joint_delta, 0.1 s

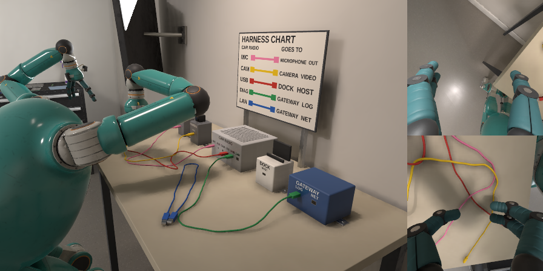R joints 131 51 -62 119 -65 101 123, 360 -40 75, -5 -3 -100, -93 36 4, 48, tips 0 -33 129, 12 32 131, -12 32 131. L joints 141 125 -65 126 -67 111 -35, 340 419 165, 24 9 -97, 33 -94 0, 126, tips 0 75 145, 12 -74 147, -12 -74 147. Torso joints 306. Base. Camera -184 -991 432, 65 69 -31, 73 -68 0

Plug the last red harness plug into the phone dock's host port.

R521407497478480490409501t500500501i500500500m500500500 L500501499500500499499500 B500500500
